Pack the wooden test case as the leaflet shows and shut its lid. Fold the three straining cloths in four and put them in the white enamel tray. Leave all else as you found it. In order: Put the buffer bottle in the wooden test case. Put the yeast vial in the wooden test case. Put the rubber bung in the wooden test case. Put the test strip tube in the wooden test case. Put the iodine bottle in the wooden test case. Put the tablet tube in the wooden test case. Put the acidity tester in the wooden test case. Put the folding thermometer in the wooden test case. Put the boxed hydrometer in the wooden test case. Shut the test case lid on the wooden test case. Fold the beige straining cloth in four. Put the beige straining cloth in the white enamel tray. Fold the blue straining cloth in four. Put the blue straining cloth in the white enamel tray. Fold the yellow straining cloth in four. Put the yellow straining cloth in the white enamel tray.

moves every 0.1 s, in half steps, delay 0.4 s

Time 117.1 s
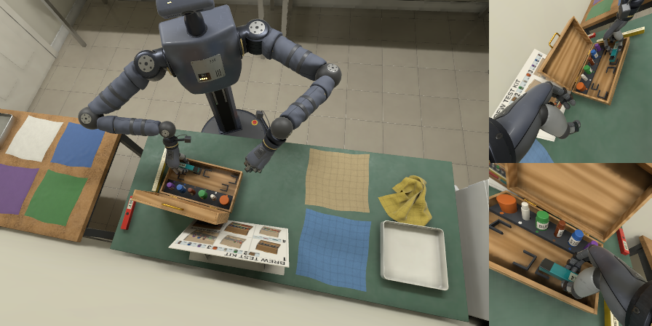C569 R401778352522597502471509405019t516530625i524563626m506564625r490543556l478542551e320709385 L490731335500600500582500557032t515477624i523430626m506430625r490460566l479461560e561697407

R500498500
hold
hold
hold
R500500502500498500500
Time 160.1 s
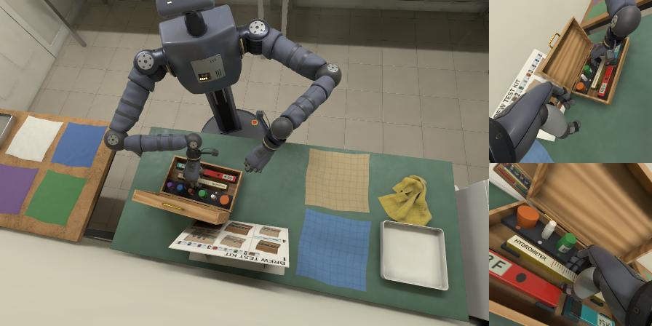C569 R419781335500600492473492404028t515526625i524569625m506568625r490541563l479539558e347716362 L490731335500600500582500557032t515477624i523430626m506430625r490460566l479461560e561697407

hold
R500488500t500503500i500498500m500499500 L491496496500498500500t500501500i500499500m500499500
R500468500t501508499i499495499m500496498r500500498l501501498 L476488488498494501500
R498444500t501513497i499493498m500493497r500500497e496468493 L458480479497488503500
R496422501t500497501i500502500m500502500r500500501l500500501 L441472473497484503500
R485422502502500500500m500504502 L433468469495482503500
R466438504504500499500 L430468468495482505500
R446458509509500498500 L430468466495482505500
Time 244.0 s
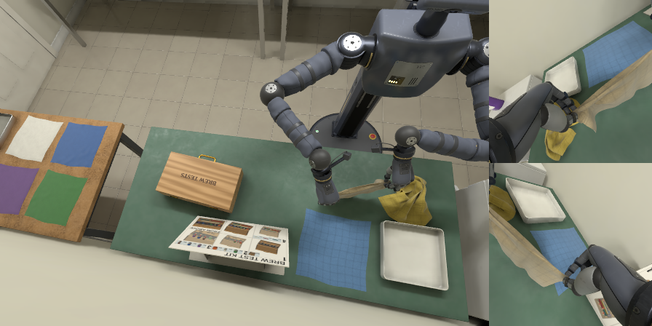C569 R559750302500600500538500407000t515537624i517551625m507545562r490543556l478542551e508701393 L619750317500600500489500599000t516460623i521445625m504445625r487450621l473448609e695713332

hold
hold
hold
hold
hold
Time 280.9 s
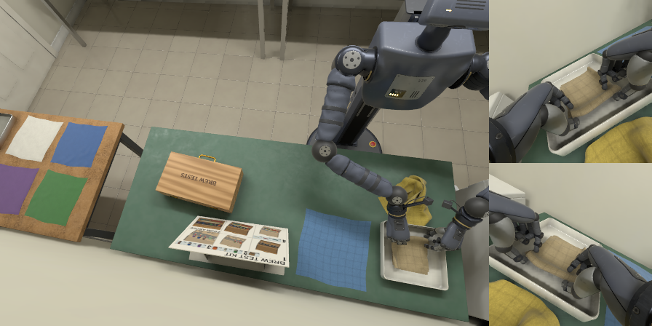C569 R635781268528595484492486401009t515530624i515564626m506544574r490540566l478539559e556729345 L660781263469595496528513595010t515471625i515435625m506457574r490460566l479461559e740708334

R501484506506500499500 L501484506507500498500
R499486504506500499500 L501486504507500498500
R501490504 L500488502504500499500
R501492502502500500500 L500492502
R500496500502500500500
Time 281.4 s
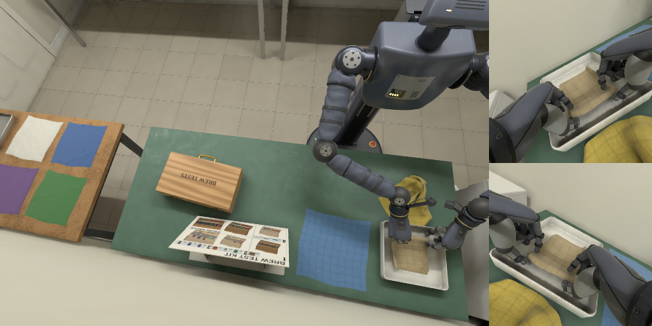C569 R635779269528595491492493401009t515530624i515564626m506544574r490540566l478539559e556726344 L660779265470595502529507595010t515471625i515435625m506457574r490460566l479461559e740704333

R500498500
hold
hold
R496492501502500500500 L500492500502500499500
R489484502501498502500 L500484500501502496500
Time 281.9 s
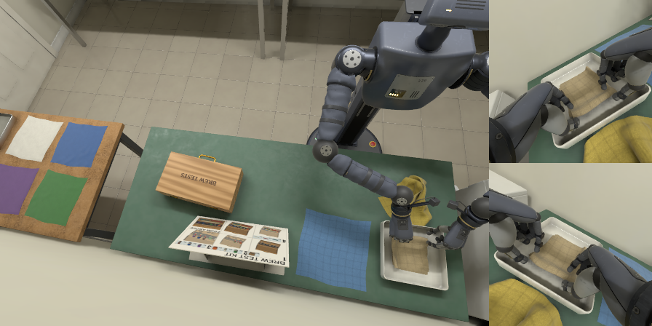C569 R635776270528596494492496400009t515530624i515564626m506544574r490540566l478539559e556724343 L660776265471596505529504596010t515471625i515435625m506457574r490460566l479461559e740701332

R484476500503498505500 L498476500499502494500
R481472502503498505500 L500472498502502492500e497476495
R479468501503498505500 L500468498501502494500e497474495
R481470502505496505500 L500470498501502494500e497476495
R485478501 L500478500501502494500
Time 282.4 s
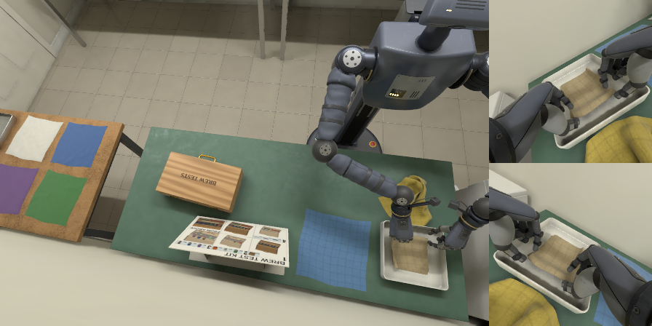C569 R634774270527596495493497400009t515530624i515564626m506544574r490540566l478539559e555723343 L660774265473596506530502595010t515471625i515435625m506457574r490460566l479461559e740700332

R490486500501498502500 L500484500501502496500
R496492501
hold
L500500500
hold
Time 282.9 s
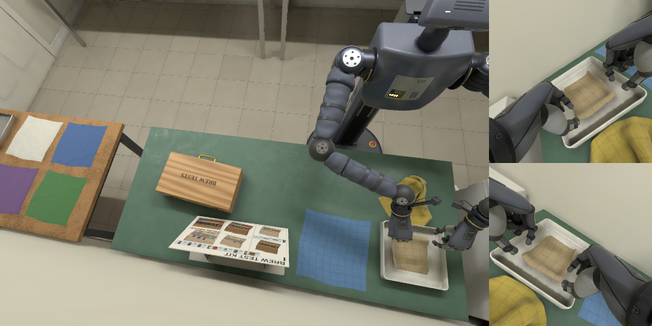C569 R629767271523597499495500400009t515530624i515564626m506544574r490540566l478539559e551718342 L661767265478597508531500595010t515471625i515435625m506457574r490460566l479461559e740694331

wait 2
R479500501500502502500t500491500i500508500e484488504 L484500496t500509500i500491500
R457500500501502502500t500483500i500517500e471488509 L468500494t500517500i500483500
R435500498501502504500t500480500i500519500 L452498492499502498500t500519500i500481500
R419502501501502504500 L441500490
R413498501501502506500 L437498489499500498500
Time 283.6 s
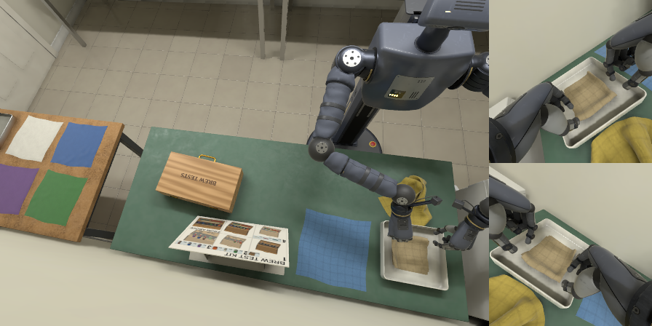C569 R628766271523597499496500400009t515530624i515564626m506544574r490540566l478539559e551717342 L661766265479597508532499595010t515471625i515435625m506457574r490460566l479461559e740694331

R415498502501502506500 L438500491499500498500
R418498500501502506500e450484527 L439500489
R416500500501502506500e452482527 L439500489499500498500
R416500500501502506500 L437498489
R414500499501502504500 L437498489499502498500
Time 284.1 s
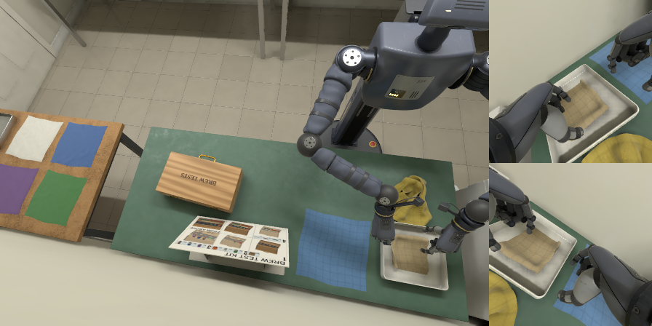C569 R610766271519598499493500400041t515509624i515585626m506544574r490540566l478539559e539715347 L648766262480598507532499595041t515491625i515415625m506457574r490460566l479461559e730694324

R416500500501502504500 L439500489
R416502500501502506500 L439502489498500500500e444502486
R417504496501502506500 L441504490499500498500e441504488
R417508494501502506500 L441506488e437504489
R418512490501502506500 L442512486
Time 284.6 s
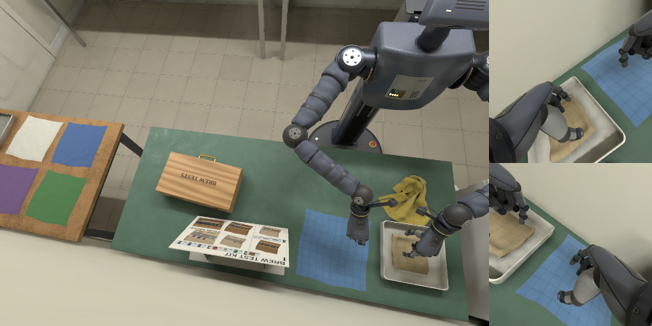C569 R587766271513599499492500400042t515508624i515585626m506544574r490540566l478539559e526712355 L630766259482598507533500594041t515492625i515415625m506457574r490460566l479461559e714696318

R419514486501504506500 L442514484
R421522485501504506500e492498508 L446522485
R424524483500502508500e495496505 L447522483
R430520485501502506500 L452522484
R439518487501502506500 L458518488
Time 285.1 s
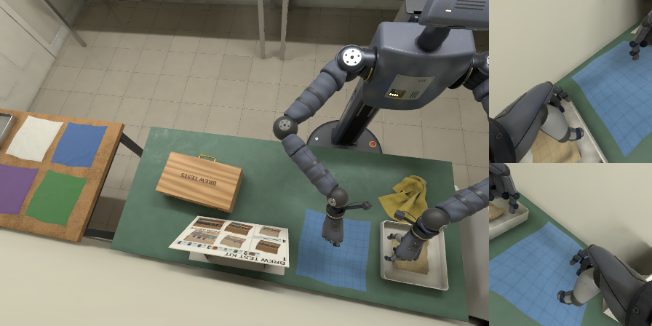C569 R563768269507600499490500401042t515508624i515585626m506544574r490540566l478539559e518710362 L614768256484598506534500594041t515492625i515415625m506457574r490460566l479461559e697698315

R453514489501502504500 L469514490498500500500
R469510492499502504500 L479510495
R484504496 L488506497
hold
R500500500
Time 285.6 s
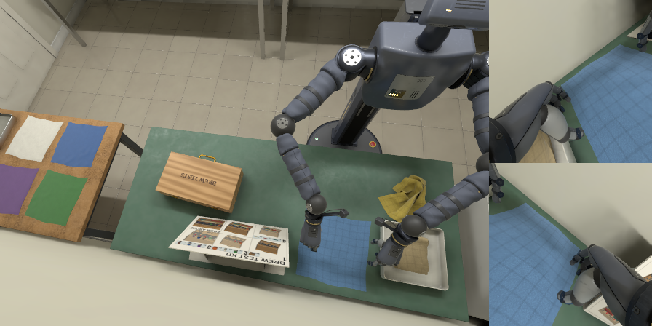C569 R542774265501600500487500401042t515508624i515585626m506544574r490540566l478539559e517710364 L600774252484598506534499594041t515492625i515415625m506457574r490460566l479461559e680704316

hold
hold
hold
hold
hold
L500500498
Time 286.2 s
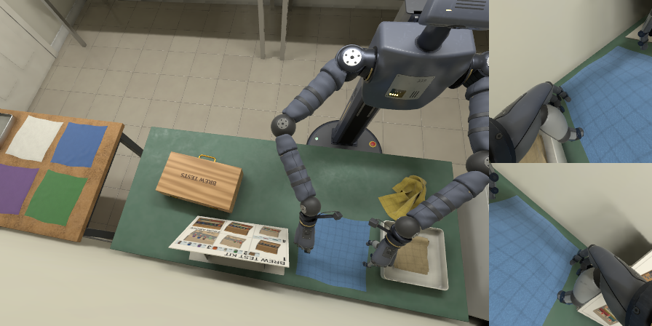C569 R538775264500600500486500401042t515508624i515585626m506544574r490540566l478539559e517710364 L597775251484599506534500594041t515492625i515415625m506457574r490460566l479461559e676706317

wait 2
L500498500
hold
L500500500
R500506500 L500506500
R500512500502502500500 L500514500
R500520500502504500500 L500520500500498500500
R498524500500504500500 L500526500500496500500
R498526501500504500500 L500528500
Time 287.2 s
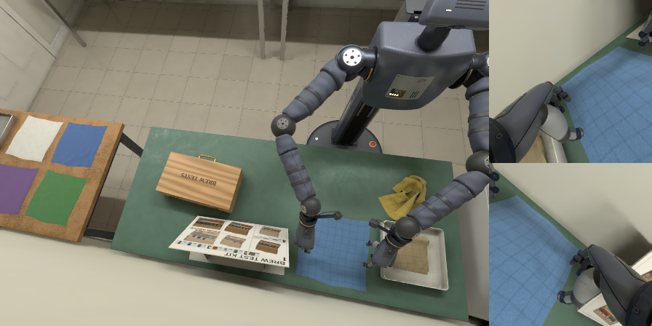C569 R538775264500600500486500401042t515508624i515585626m506544574r490540566l478539559e517710364 L597775250484599506534500594041t515492625i515415625m506457574r490460566l479461559e675706317

R500526502500504500500 L500524500500498502500
R500520500500504500500 L500518500500498502500
R500510500 L500512498500498500500
R500504500 L500506498
hold
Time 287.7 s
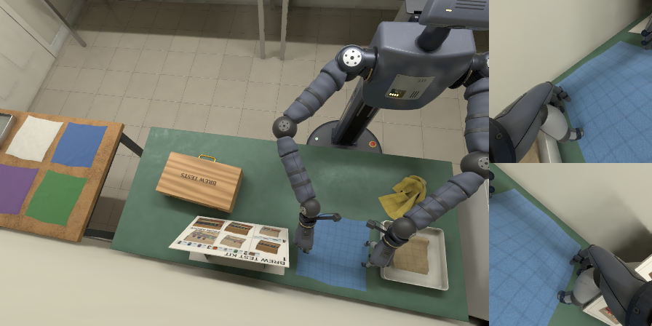C569 R537781264500600501483501401042t515508624i515585626m506544574r490540566l478539559e519713363 L597781250484599505532500595041t515492625i515415625m506457574r490460566l479461559e673709318

hold
hold
hold
R500502500 L500504502
L500506502
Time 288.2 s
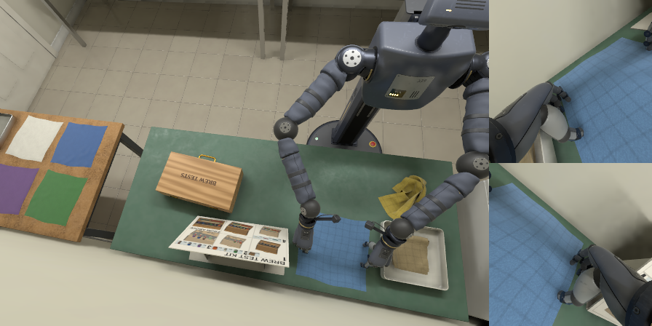C569 R537784264500600501482501402042t515508624i515585626m506544574r490540566l478539559e520714363 L596784250483598505531500595041t515492625i515415625m506457574r490460566l479461559e672711319

L500506500
L500506500
hold
R500502500
hold
R500500500
Rt500510500i500492500 Lt500491500i500509500
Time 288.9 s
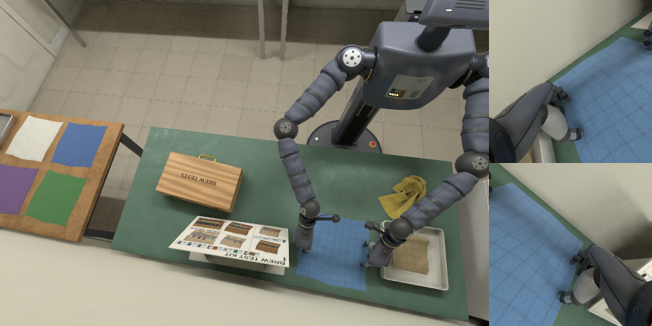C569 R537784264500600501482501402042t515508624i515585626m506544574r490540566l478539559e520715363 L596785250483598505531500595042t515492625i515415625m506457574r490460566l479461559e672712319

Rt500514500i500489500 Lt500488500i500513500
Rt500513500i500489500 Lt500488500i500512500
Rt500501500i500498500 Lt500490500i500505500
Rt500505499i500493499m500500498r500500498l501500499 Lt499500500
Rt500502500i500496500m499500500r500500501l501500500 Lt500497499i501506499m500500499r500500499l500500499
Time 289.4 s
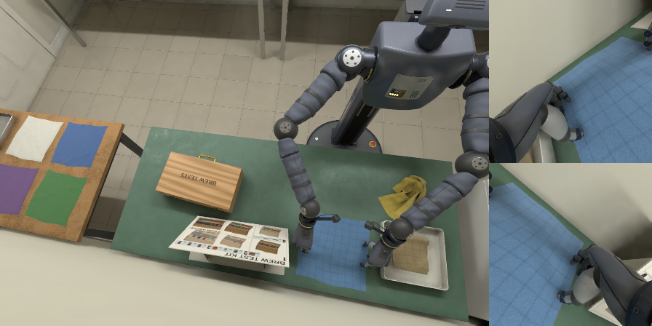C569 R538784264500600501482501402038t515510624i515583626m506544574r490540566l478539559e520715363 L596785250483598506531500595040t515492625i515417625m506457574r490460566l479461559e672712319

Rt500503500r500500501 Lt500493498i501510498m500500497r500500497l500500497
Rt500502500i500497500r500500501 Li501509499l501500497
R500502500t500501500i499500500 L500506500t499493499i500506499m500500497r500500497
Rm501500500 L500506500i500504500m500500497r500500497l501499498
R500504500 Lt500496500i500504500m500500497l501499498
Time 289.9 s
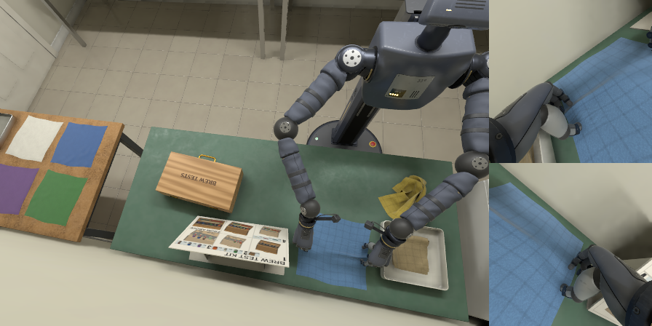C569 R537784264500600501482501402020t515523624i515570625m506544573r490540565l479539559e520715363 L596785250483598506531500595024t516482625i515429625m506457574r490460566l479461559e672712319

Lm500500497r500500497l500500498
Lm500500497l500500498
R500504500 L500508500r500499498l500499499
Lt499500501i499499501m500499500l500499500
Ri501500500 Lt499501501m500500502r500499501l500500501
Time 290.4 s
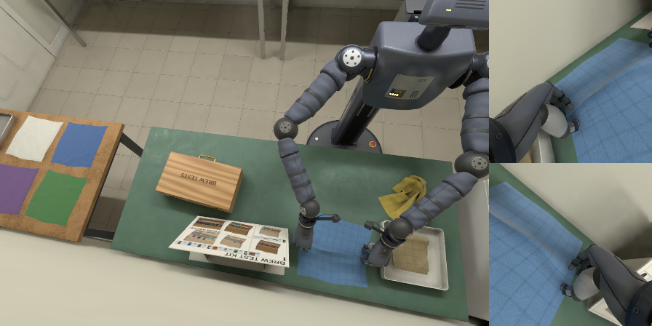C569 R537784264500600500482500402018t515524624i515570626m506543574r490540566l479539559e520715363 L596785250483598505531500595011t516474623i516439624m507457569r490460561l479460555e671712319

Ri501499500 Lm500500503r500500502l500501502
Lr500500503l500501502
Lm500500502l501500502
Lm500500502r500500502l501500502
Lm500500502
Rt500504500i500494500 Lt500497500i501503499
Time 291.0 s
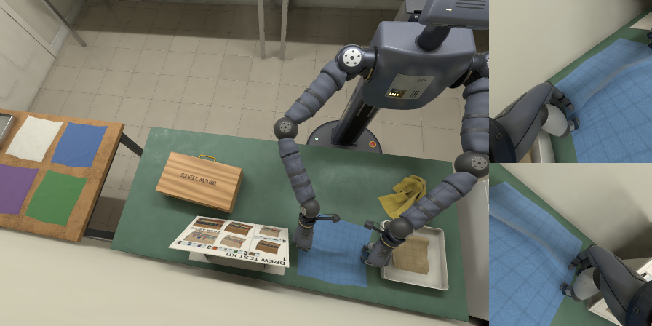C569 R537784265500600500482500402018t515524624i515570626m507543574r490540566l479539559e520715363 L596785250483598505531500595009t516472624i516440625m507457568r490459560l478460555e671712319

R500506498 Lt500493499i501507498m500500498r500500498l500500499
Rt500504500i500494500 Lt500492499i501508498m500500497r500500497l500500498
R500506500t499504500i500493499 Lt500493499m500500497l500500498
Ri501493499 Lt500495499i501504499m500500497r500500497l501499498
R500504502t500504500i501493500 Lt500495499i501504499m500500497l501499498
Rt500504500 Lm500500497r499499497l500499498
Rt500504500i500495500 Ll500500498
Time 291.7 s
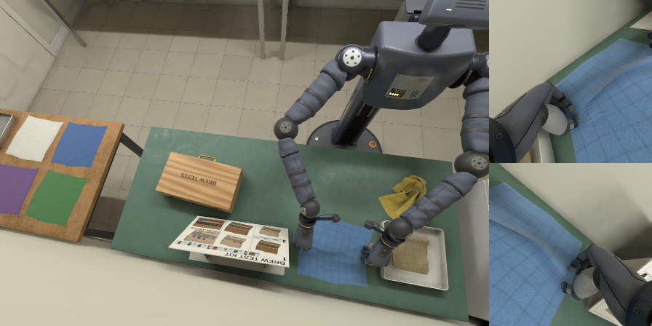C569 R538784264500600500482500402013t515527624i515567626m507543574r490540566l479539559e520715363 L596785250483598505531500595002t516468623i517446623m507457569r490459561l479460556e671712319

Rt500504500i501493500 Lt499497499i500503499m500499498l500499498
Rt500504500i501493500 Lt499496499r500499499l500499499
Rt500504500i501492499 Lr500499499
Rt500504500i501492498 L502508500r500499499
Rt500504500
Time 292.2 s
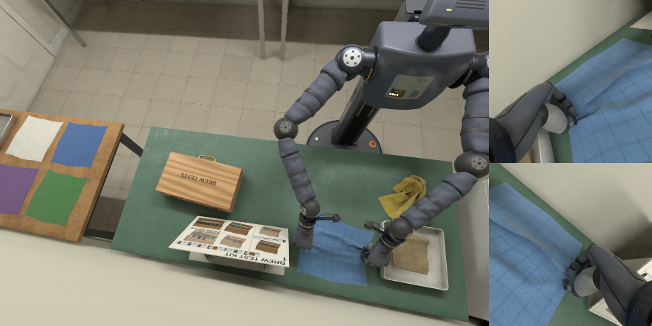C569 R538784264500600500482500402003t515533624i516559626m507543574r490540566l479539559e520715363 L596785250483598505531500595000t517464623i517449623m507456564r490458557l479459552e671712319

Rt500505500 Li500504499
Rt500504499i501494498
Rt501509497i502489496m500500498r500500498l500500498 L500510498i501504499
Rt501511496i502486495m500500497r500500497
Rm500500497r500500497l500500497 L502510500t500495499
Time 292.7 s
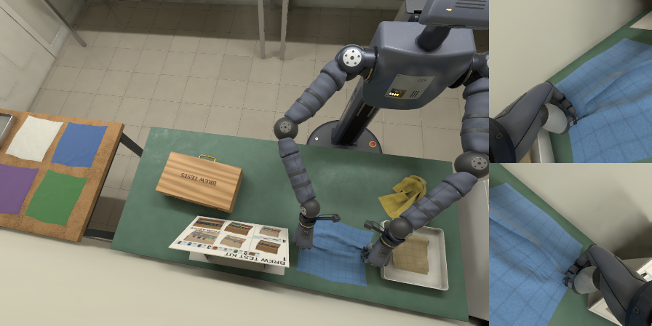C569 R538784265500600500482500402000t515537625i516552626m507543574r490540566l479539559e520715363 L596785250483598505531500595000t517463622i517449623m507455563r490457556l478458551e671712319

Rm500500497r500500497 Li500504499
Rm500500497r500500497l501501498
Rm500500497r500500497l501501498
Rm500500497r500500497l500501498 Lt500495499i501505499
Rm500500497l500500498 Li501505498
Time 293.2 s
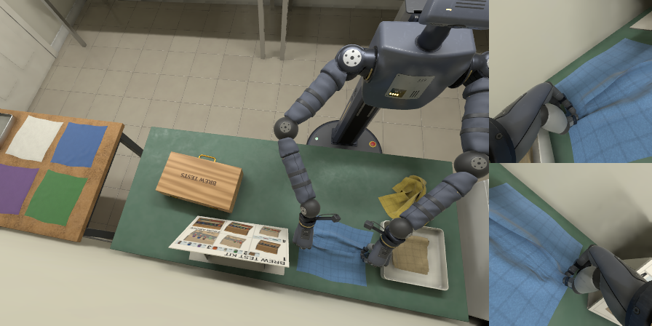C569 R538784265500600501482500402000t515538625i517551626m507544571r490540563l479539557e520715363 L596785250483598505531500595000t517463623i517449623m507456563r490457556l478458551e671712319

Rm500500497r500501497l500500498 L500502498t500494498i501505498
Rm500500497l500501498 Li501506498
Rm500501498 L502500500
Rm500501498r500501499l500501499 L502496500
L500496498t500493498
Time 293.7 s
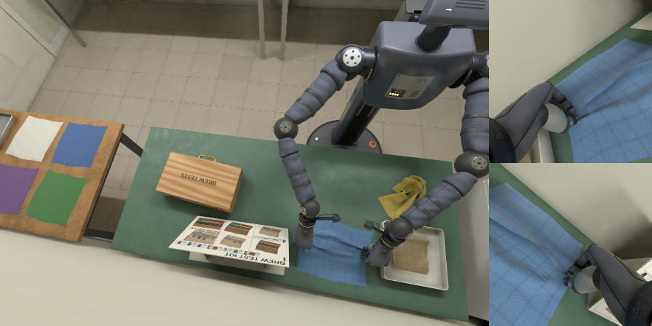C569 R538784265500600501482500402000t515538625i517551626m507544566r490540559l479540553e520715363 L596785250483598505531500595000t516463623i517450624m507456563r490457556l478458551e671712319

Rr499501499
Rr499501499
L500500500
Rr500501499
hold
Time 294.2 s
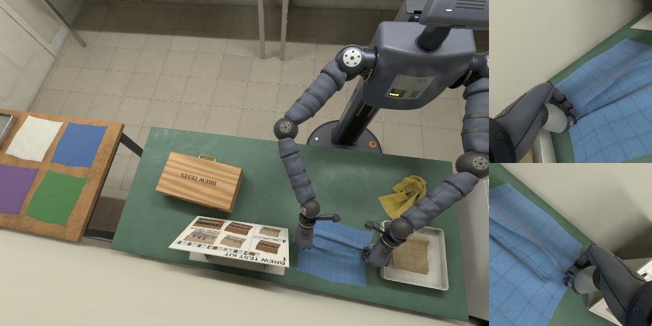C569 R538784264500600501482501402000t515537625i517551626m507545563r490542557l478542551e520715363 L596784250483598505531500595000t516463623i517450624m507456563r490457556l478458551e672712319

hold
hold
L500502500
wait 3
L500496500500494500500t499496499i500503499
L501490502500490500500t499506501i499490501m499501504r500502503l501501503
L501492504t499518501i498476501m499501509r500501505l501503505
L501496504t499522501i498473501m500500507r500501506l500501504
L501500502m500500503l500501502
Lm500500502l500500502
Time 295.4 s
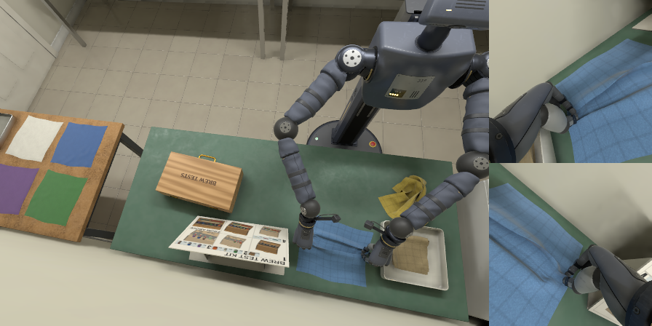C569 R538784264500600501482501402000t515537625i517551626m507545563r490543556l478542551e520715363 L596783250483598505528500596000t516463623i517450624m507456563r490457556l478458551e672711319

Lm500500503r500500502
Lm500500503r500500502l500500502
L500500500r500500502
Ll501500502
Lr500501501
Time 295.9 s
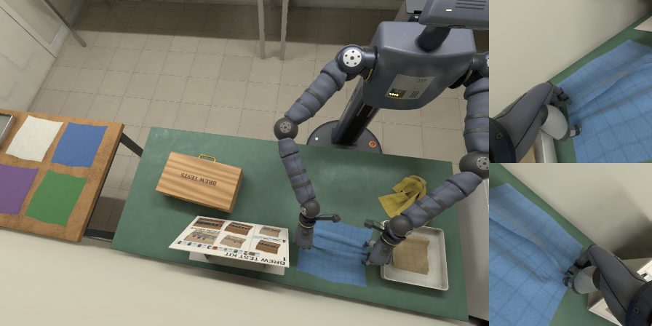C569 R538784265500600501482501402000t515537625i517551626m507545563r490543556l478542551e520715363 L597783251483598504527500596031t515485624i515422625m506457572r490459563l478461557e674710318

L500502500r500501501
L500504500
L498506500
L498506500
L500506500
L500506498
hold
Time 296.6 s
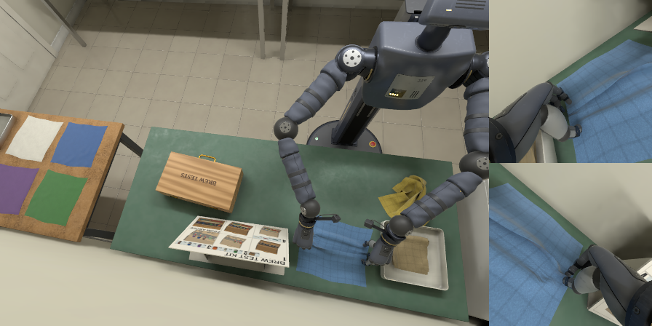C569 R538784265500600501482501402000t515538625i517551626m507545563r490543556l478542551e520715363 L597783251483598504527500596031t515485624i515422625m506457574r490460566l479461560e674710318

L500502500
hold
L500502500
hold
hold
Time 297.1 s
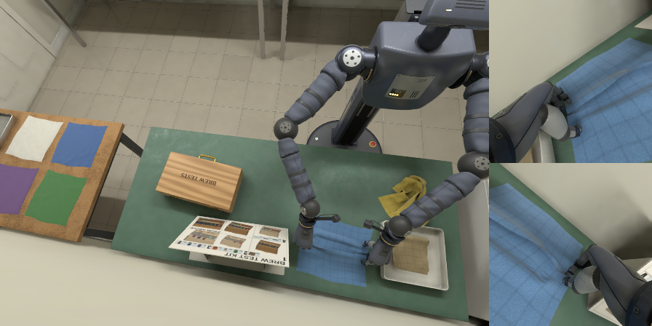C569 R538784264500600501482501402000t515537625i517551626m507545563r490543556l478542551e520715363 L597784251483598504527500596031t515485624i515422625m506457574r490460566l479461560e673711318

L498504500
L498506500
L500508500
L500510500
Lt501499500
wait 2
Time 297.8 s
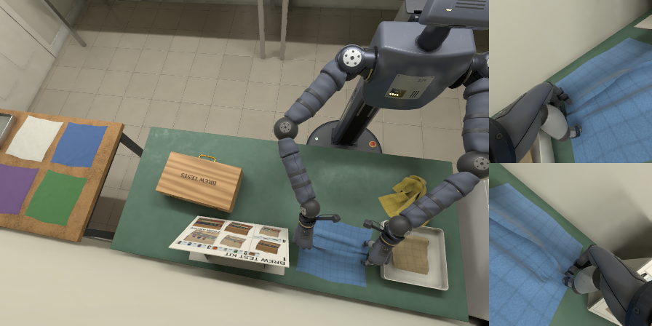C569 R538784265500600501482501402000t515538625i517551626m507545563r490543556l478542551e520715363 L597785251483598504527500596032t514486624i515422625m506457574r490460566l479461560e673712319

Lt501508501i500490500
Lt501514500i501484499
Lt501516500i501484499
Lt500513499i500495500
Lt499508499i499502500
Lt499502500i500504501
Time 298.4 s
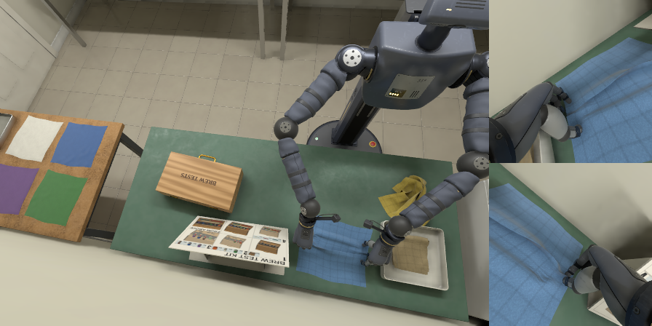C569 R538784265500600501482500402000t515538625i517551626m507545563r490543556l478542551e520715363 L597785251483598504527500596037t515488625i515416626m506457574r490460566l479461560e673712319

Lt499492501i500507501m500500499r500500499l500500499
L500508502t499485501i500511501m500500497r500500497l500500497
Li500511501
Lt499488500i500508500m500500497r500500497l501500497
L500512498m500500497r500500497
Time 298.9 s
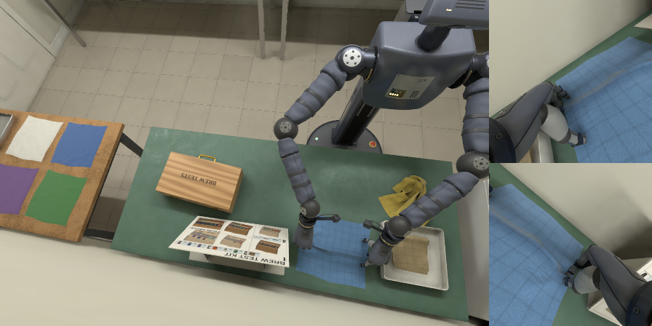C569 R538784265500600501482501402000t515538625i517551626m507545563r490543556l478542551e520715363 L596785251483598504527500596056t516503624i515407625m506457574r490460566l479461560e672712319

Lm500500497l501499498
Lt499494500i500503500m500500497r500499498l500499498
Lt499495500i500502500
Lt499496500m500499500r500499500l500500501
Lm500500502r500500501
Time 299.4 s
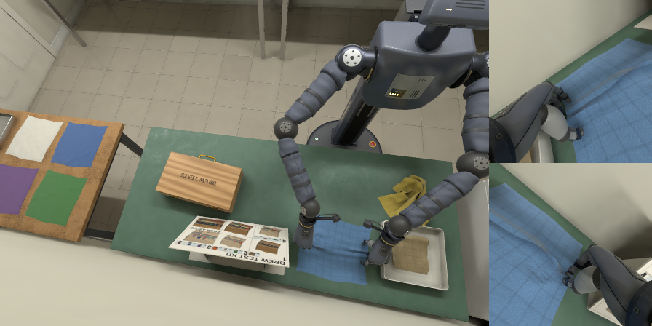C569 R538784265500600500482500402000t515538625i517551626m507545563r490543556l478542551e520715363 L596785251483598505527500596038t516491625i515419626m506456569r490460561l479461556e672712319

Lr500500502l500501502
Lm500500502r500500502
L500504498m500500502r500500502l500500502
L502506499m500500502
L501506496r500500501
L501506494m500500501r500500501
L500506492m500500501l501501501
L499508494t500498500
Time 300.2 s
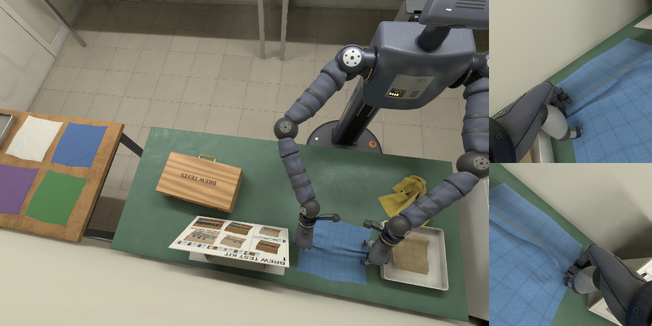C569 R538784265500600501482500402000t515538625i517551626m507545563r490543556l478542551e520715363 L596785251483598505527500596034t515488625i515420626m506456570r490459563l478460557e672712319

L499508496i500501500
hold
Lt499497500
hold
hold
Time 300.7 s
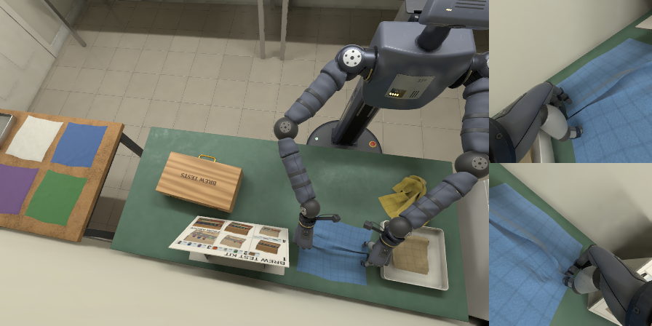C569 R538784265500600501482500402000t515538625i517551626m507545563r490543556l478542551e520715363 L596785250483598505527500596034t516488625i515421626m506456572r490459564l479461558e671712319

Lt499493499i500504499
Lt500489499i501509499m500500497r500500498l500500498
Lt500488499i501510499r500500497
Lt500490499i501508499m500500497l501500497
Lt500491499i500507499m500500497r500500497
Lt500493499i500506499m500500497l501499498
Lt500494499i500505499m500500497r499500497l500500498
Lt499495499i500504499m500500497l500500498
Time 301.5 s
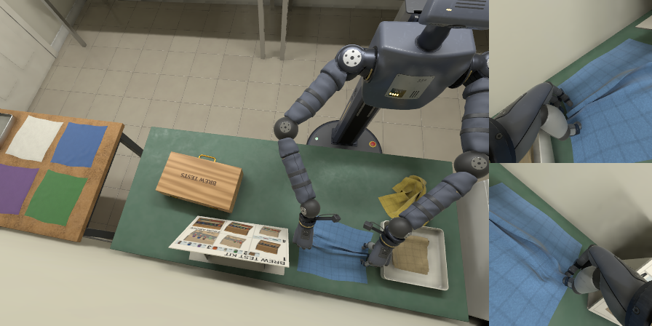C569 R538784265500600501482500402000t515538625i517551626m507545563r490543556l478542551e520715363 L596785250483598505527500596021t516479624i516430625m506456570r491459562l479461557e671712319

Lt499496500i500504500r500499498l500500498
Lt499497500i500503500m500499498r500499498
Lt499497500i500503500l500499499
Lt500496500i500504499r499499499
Ll500499499
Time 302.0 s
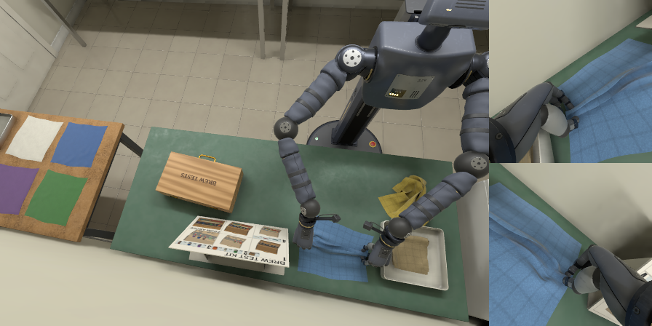C569 R538784265500600501482501402000t515538625i517551626m507545563r490543556l478542551e520715363 L596785250483598505527500596006t516468622i516439623m506456565r490460558l479461553e671712319

Lt500496499i501504499r500498499l500499499
Lt500496499i501505499
hold
Lt500496499l500499500
L500504498
L500498500498502500500t499500500i499500500m500500502r500501502l500501501
L501492502496502499500t499509501i499492501m500501504r500501503l501502505
L501490502489500502500t499514502i499486502m500501509r500502508
L501492504483500502500i499488501m500501506r500501505l501501504
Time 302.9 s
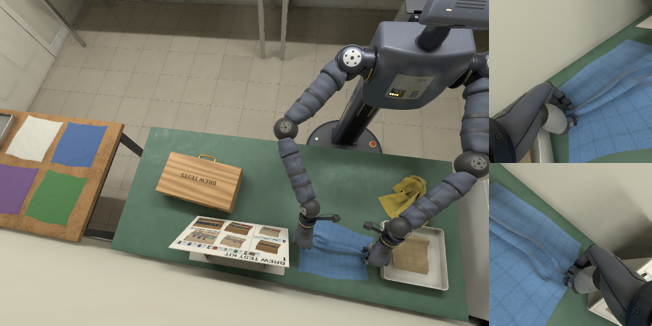C569 R538784265500600501482501402000t515538625i517551626m507545563r490543556l478542551e520715363 L596785250483598504527500596001t516465623i516442624m506455563r490457556l478458551e671712319

L503492505483502502500l500500502
L502492507483502502500t500503500m500500502r500500502l500500502
L503494505481500503500i500499500
L501496506481502503500m500500502r500500502l500500502
L502500509483502502500m500500502r500500502
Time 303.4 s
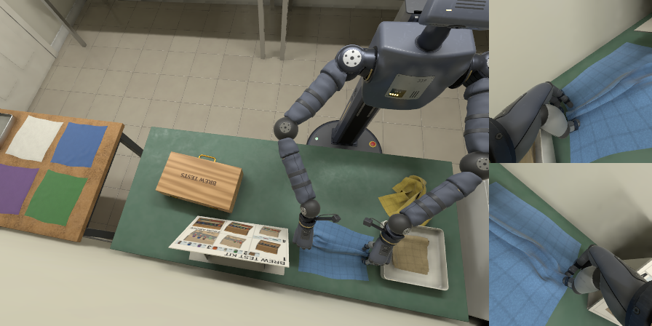C569 R538784265500600501482501402000t515538625i517551626m507545563r490543556l478542551e520715363 L597783250483598497527508596018t515476624i515429626m507457571r490459562l479460556e675711318

L504502509483502502500e516510500
L504504509483502502500r500501501
L503504511483502504500l501501501
L504506509483502502500
L502506507487502503500
